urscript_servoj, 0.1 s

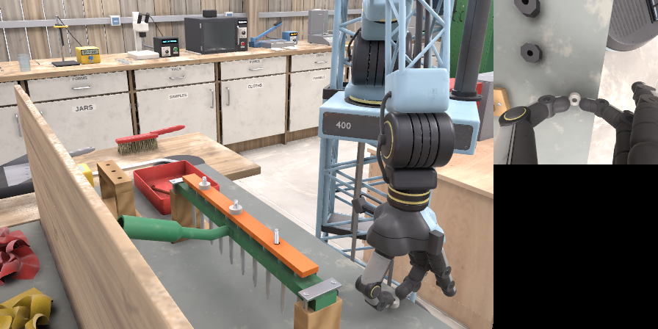R joints -9 36 6 126 -11 19 -122, 561 123 22, 0 0 -100, -82 57 0, 14, tips 0 -21 159, 30 105 171, 0 16 160, -30 103 173. Torso joints 524. Camera 1210 144 495, -85 -38 -36, -40 92 -1
servoj([-0.1499, 0.6298, 0.1032, 2.1925, -0.1838, 0.3258, -2.1246])
rq_move(232)
set_thumb([0.000, -0.021, 0.159])
set_index([0.030, 0.105, 0.171])
set_middle([0.000, 0.016, 0.160])
set_ring([-0.030, 0.103, 0.173])
set_torso([0.524])

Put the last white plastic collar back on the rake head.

servoj([-0.1209, 0.5476, 0.1367, 2.1995, -0.1751, 0.4027, -2.1333])
rq_move(255)
set_thumb([0.000, -0.016, 0.156])
set_index([0.030, 0.100, 0.174])
set_middle([0.000, 0.008, 0.156])
set_ring([-0.030, 0.108, 0.170])
